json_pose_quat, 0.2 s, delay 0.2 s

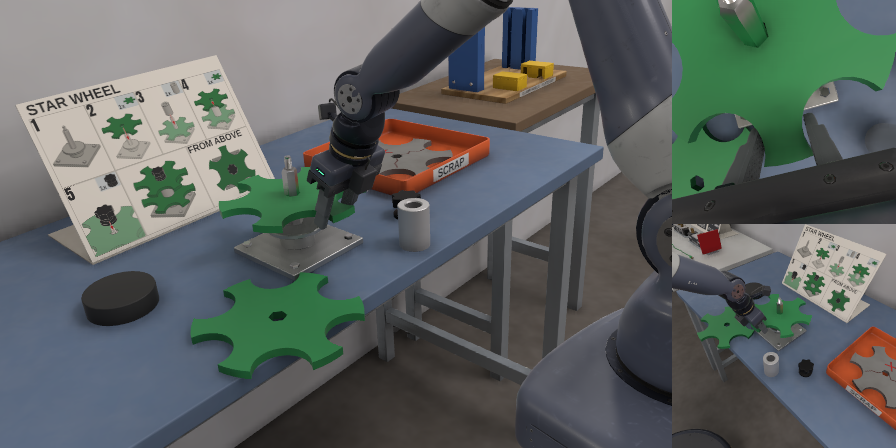R 567 108 92, 39 6 -92, 15 -99 0, 44. Base. Camera -202 621 519, 75 -50 -43, -59 -80 -9
{"arm": {"position": [0.567, 0.108, 0.092], "rotation": [0.016, -0.977, -0.074, -0.200], "gripper": 0.044}, "base": [0.000, 0.000, 0.000]}

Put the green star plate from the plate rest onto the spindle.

{"arm": {"position": [0.567, 0.108, 0.055], "rotation": [0.017, -0.976, -0.074, -0.205], "gripper": 0.034}}
